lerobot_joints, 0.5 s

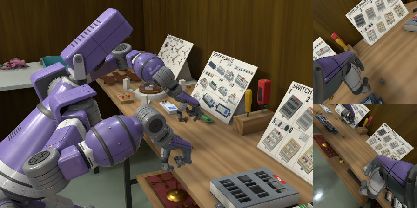R joints 136 129 -80 130 104 -72 -12, 288 -438 128, 0 0 -100, 97 23 0, 7, tips 18 31 107, 18 63 108, 6 43 74, -10 40 66. L joints 142 12 -101 98 69 -70 79, 543 -94 108, 0 0 -100, -97 26 0, 13, tips 17 -27 107, 17 -67 108, 6 -43 74, -10 -40 66. Torso joints 291. Base. Camera -187 -1316 696, 40 85 -34, 90 -44 -3
{"right_j1.pos": 135.6, "right_j2.pos": 129.1, "right_j3.pos": -80.3, "right_j4.pos": 129.9, "right_j5.pos": 103.8, "right_j6.pos": -72.0, "right_j7.pos": -11.9, "right_grip.pos": 8, "right_thumb_x.pos": 17.6, "right_thumb_y.pos": 30.8, "right_thumb_z.pos": 106.7, "right_index_x.pos": 18.3, "right_index_y.pos": 63.0, "right_index_z.pos": 108.1, "right_middle_x.pos": 6.2, "right_middle_y.pos": 43.4, "right_middle_z.pos": 74.1, "right_ring_x.pos": -9.9, "right_ring_y.pos": 40.2, "right_ring_z.pos": 66.0, "left_j1.pos": 141.6, "left_j2.pos": 11.7, "left_j3.pos": -100.7, "left_j4.pos": 98.4, "left_j5.pos": 68.7, "left_j6.pos": -70.2, "left_j7.pos": 78.5, "left_grip.pos": 13, "left_thumb_x.pos": 17.3, "left_thumb_y.pos": -27.5, "left_thumb_z.pos": 106.7, "left_index_x.pos": 17.2, "left_index_y.pos": -66.9, "left_index_z.pos": 108.0, "left_middle_x.pos": 6.1, "left_middle_y.pos": -43.3, "left_middle_z.pos": 74.0, "left_ring_x.pos": -10.0, "left_ring_y.pos": -40.5, "left_ring_z.pos": 65.6, "t1.pos": 291.2, "forward.pos": 0.0, "left.pos": 0.0, "turn_left.pos": 0.0}

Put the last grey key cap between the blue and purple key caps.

{"right_j1.pos": 135.5, "right_j2.pos": 129.0, "right_j3.pos": -80.2, "right_j4.pos": 130.1, "right_j5.pos": 103.7, "right_j6.pos": -71.9, "right_j7.pos": -11.7, "right_grip.pos": 8, "right_thumb_x.pos": 17.6, "right_thumb_y.pos": 30.0, "right_thumb_z.pos": 106.6, "right_index_x.pos": 19.0, "right_index_y.pos": 62.2, "right_index_z.pos": 108.1, "right_middle_x.pos": 6.2, "right_middle_y.pos": 43.6, "right_middle_z.pos": 73.5, "right_ring_x.pos": -9.9, "right_ring_y.pos": 40.2, "right_ring_z.pos": 66.1, "left_j1.pos": 141.6, "left_j2.pos": 11.8, "left_j3.pos": -100.8, "left_j4.pos": 98.4, "left_j5.pos": 68.7, "left_j6.pos": -70.2, "left_j7.pos": 78.4, "left_grip.pos": 13, "left_thumb_x.pos": 17.3, "left_thumb_y.pos": -27.6, "left_thumb_z.pos": 106.7, "left_index_x.pos": 17.0, "left_index_y.pos": -66.7, "left_index_z.pos": 108.0, "left_middle_x.pos": 6.6, "left_middle_y.pos": -43.2, "left_middle_z.pos": 74.4, "left_ring_x.pos": -10.0, "left_ring_y.pos": -40.4, "left_ring_z.pos": 65.7, "t1.pos": 291.2, "forward.pos": -15.7, "left.pos": -66.5, "turn_left.pos": 6.4}
